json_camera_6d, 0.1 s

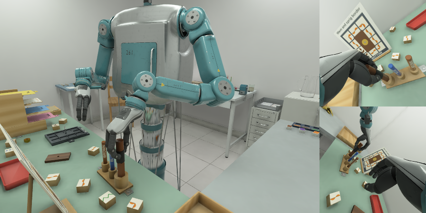R -300 43 707, -1 100 -8, 28 -7 -96, 28, tips 15 25 125, 21 68 125, 4 69 125. L -121 137 549, -2 96 29, 51 -24 82, 19, tips 16 -30 124, 23 -64 125, 6 -64 125. Base. Camera 417, 1 -96 -28
{"right": {"position": [-0.300, 0.043, 0.707], "rotation": [0.961, 0.033, 0.275, 0.277, -0.070, -0.958], "gripper": 0.028, "thumb": [0.015, 0.025, 0.125], "index": [0.021, 0.068, 0.125], "middle": [0.004, 0.069, 0.125]}, "left": {"position": [-0.121, 0.137, 0.549], "rotation": [-0.857, -0.167, 0.487, 0.514, -0.238, 0.824], "gripper": 0.019, "thumb": [0.016, -0.030, 0.124], "index": [0.023, -0.064, 0.125], "middle": [0.006, -0.064, 0.125]}, "base": [0.000, 0.000, 0.000]}

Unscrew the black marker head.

{"right": {"position": [-0.300, 0.043, 0.706], "rotation": [0.961, 0.033, 0.275, 0.277, -0.070, -0.958], "gripper": 0.028, "thumb": [0.015, 0.025, 0.125], "index": [0.021, 0.069, 0.126], "middle": [0.004, 0.068, 0.125]}, "left": {"position": [-0.120, 0.137, 0.549], "rotation": [-0.998, -0.031, 0.053, 0.060, -0.284, 0.957], "gripper": 0.004, "thumb": [0.017, -0.048, 0.118], "index": [0.022, -0.056, 0.123], "middle": [0.006, -0.054, 0.122]}, "base": [0.000, 0.000, 0.000]}
